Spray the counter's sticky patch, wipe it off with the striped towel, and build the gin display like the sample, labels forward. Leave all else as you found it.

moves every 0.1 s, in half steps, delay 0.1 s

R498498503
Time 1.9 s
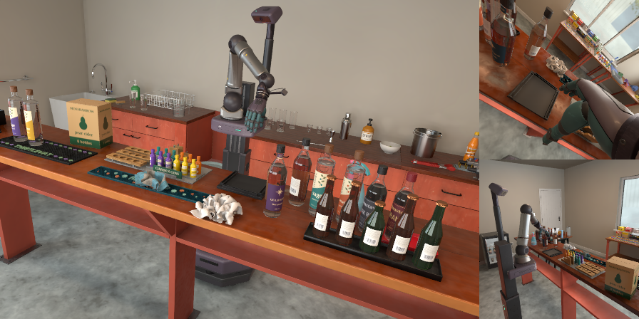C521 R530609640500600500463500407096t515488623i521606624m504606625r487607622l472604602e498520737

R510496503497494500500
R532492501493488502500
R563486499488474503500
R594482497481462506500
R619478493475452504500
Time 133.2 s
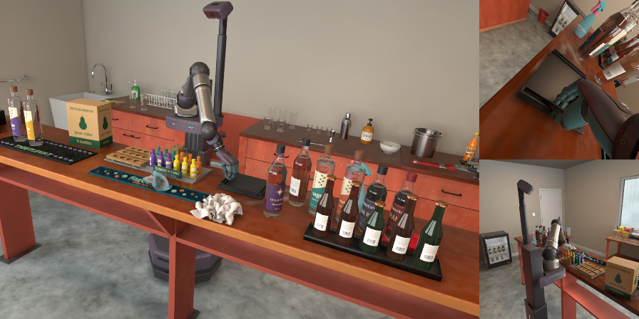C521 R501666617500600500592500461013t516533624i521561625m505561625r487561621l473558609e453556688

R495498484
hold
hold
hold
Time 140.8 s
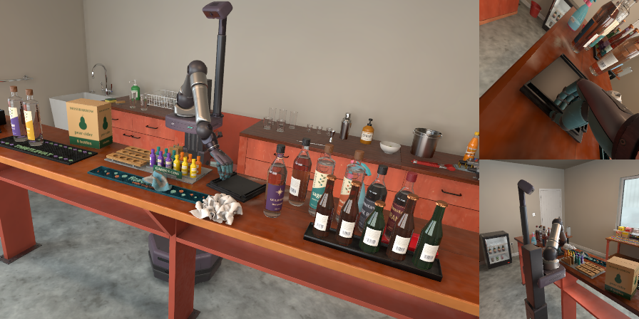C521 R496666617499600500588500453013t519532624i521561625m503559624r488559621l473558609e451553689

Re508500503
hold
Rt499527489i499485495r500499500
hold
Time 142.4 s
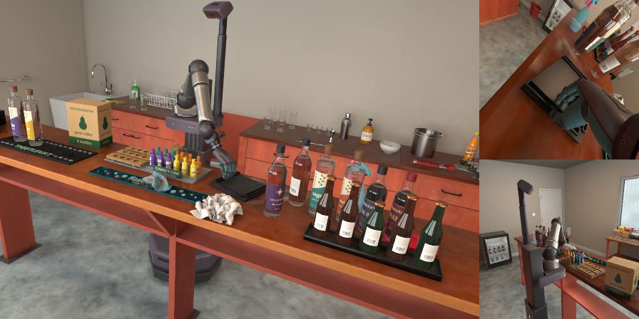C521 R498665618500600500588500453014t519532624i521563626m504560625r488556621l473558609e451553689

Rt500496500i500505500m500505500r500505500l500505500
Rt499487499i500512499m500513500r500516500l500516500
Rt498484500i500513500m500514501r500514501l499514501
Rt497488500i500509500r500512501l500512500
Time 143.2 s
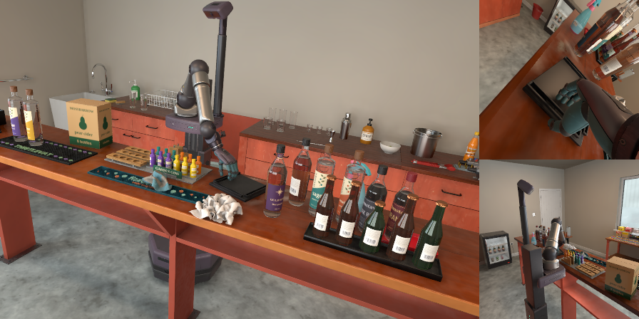C521 R499666619500600500589500455045t516516624i521577626m504576625r487577621l472579609e452553690

R498484503
R499476504
R499472504
R500478503
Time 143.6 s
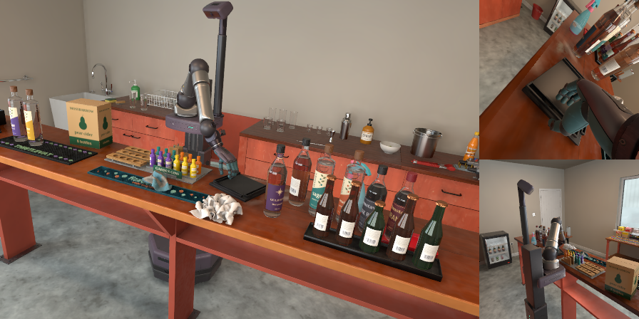C521 R499663619500600500589500455045t515517624i521577626m504576625r487577621l472579609e452551691

hold
R499494502
hold
hold
hold
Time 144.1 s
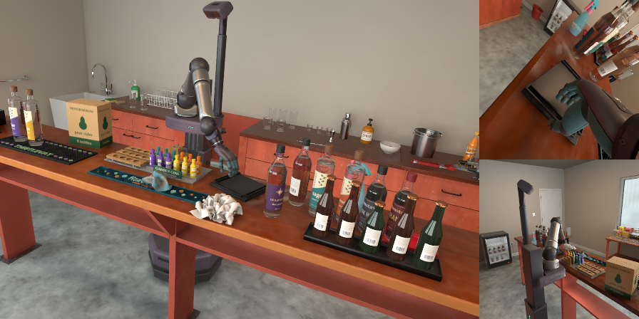C521 R499661619500600500589500455045t515517624i521577626m504576625r487577621l473579609e452551691

Rt500496501i500505501m500494497r500497500
Rt500486501i498516501m500481485r500483492l502490499
Rt500477500i496522500m501470467r501468474l505471489
Rt500476498i495522497m502476459r502468456l506461468
Ri496514497m502486468r501481456l504471456
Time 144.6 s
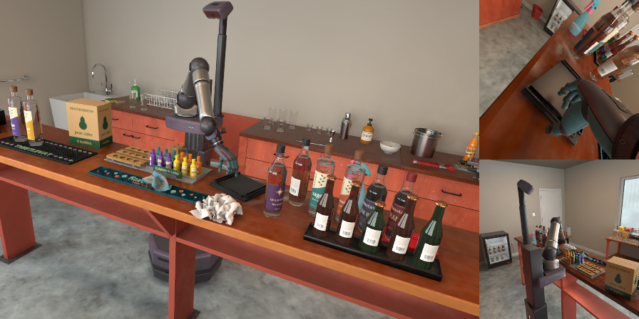C521 R499661619500600500589500455063t515496625i517600626m505547594r489546596l477550598e452551691

Rt500492498m501496484r500495472l501488465
Rm500498493r501499488l500500482
Rm500500495r501499496l500501494
R498494509500504500500t500502501i500498501r501500498
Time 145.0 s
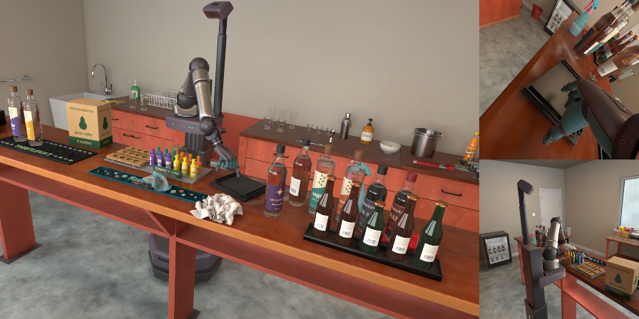C521 R499661619500600500589500455071t515488623i515606624m506543576r490540568l478539562e452551691

R501484523501512498500r500500498l501500498
R500472544502526497500r500500499
R497460568504544495500
R493458584504560495500
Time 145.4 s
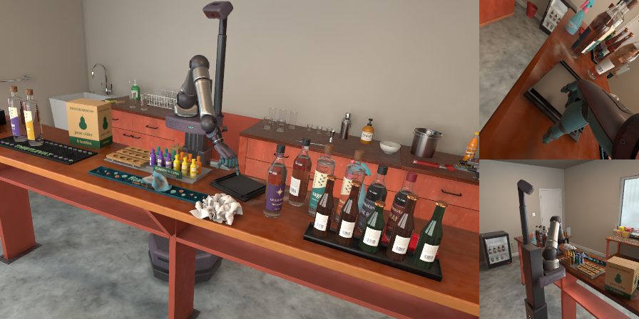C521 R499658624501600501583500444068t515490624i515603625m506544574r490540566l479539560e451545696

R486464594505570494500
R478474593505574494500
R471486590506576492500
R467492585505576494500
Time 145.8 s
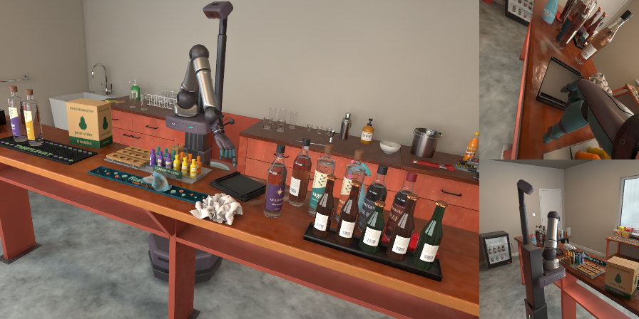C521 R497653639506600502554498416068t515490624i515603625m506544574r490540566l479539560e447534708

R461496580505578494500
R457496575503576492500
R455498571502576491500
R453498567502576491500
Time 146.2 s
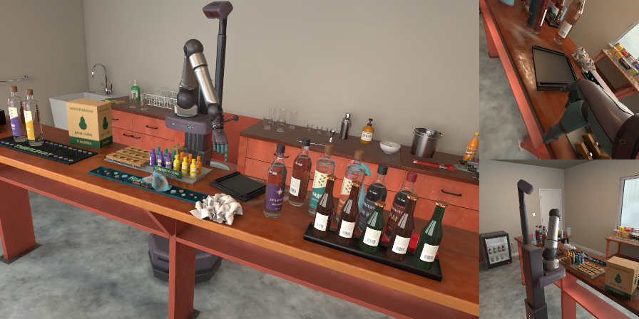C521 R491652651512599501513499401068t515490624i515603625m506544574r490540566l479539560e441529713

R450498565500578493500
R449498562500578493500
R446500560498578493500
R444500553498578493500
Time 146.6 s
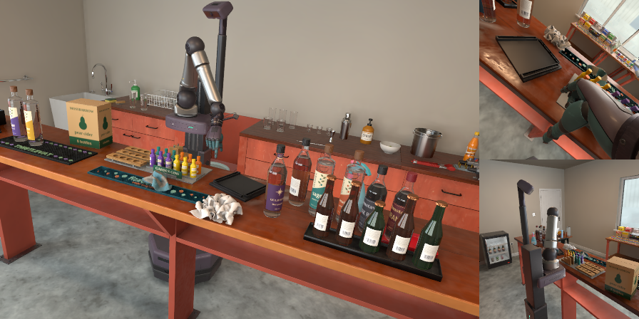C521 R483652661516599494469499405068t515490624i515603625m506544574r490540566l479539560e443527719

R440500551496578492500
R438502547496578492500
R436502543495576494500
R434504539495576494500
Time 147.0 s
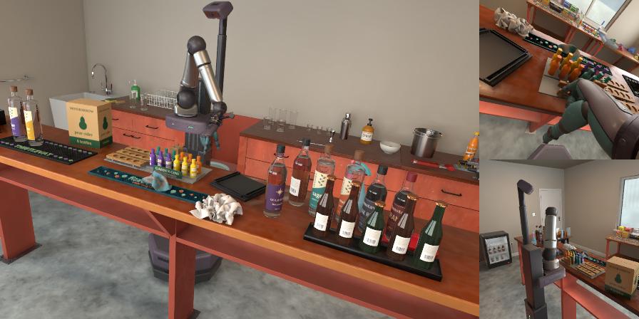C521 R473652668515598484431499428068t515490624i515603625m506544574r490540566l479539560e444526721

R431504536494576495500
R429506532494578495500
R425508527494578495500
R422512522494578498500e507510483
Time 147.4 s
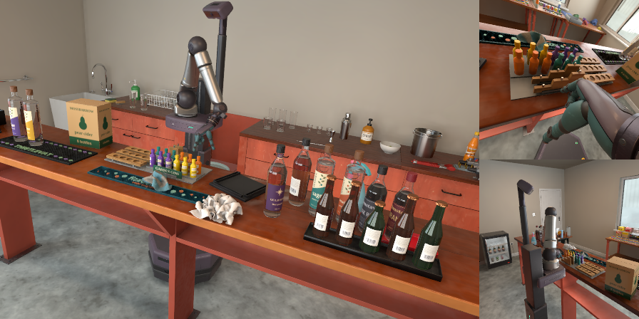C521 R461653673509596475407500464068t515490624i515603625m506544574r490540566l479539560e445527720

R418514517494578498500e505512479
R415516512493576500500
R409518505493576500500
R408520500492572501500
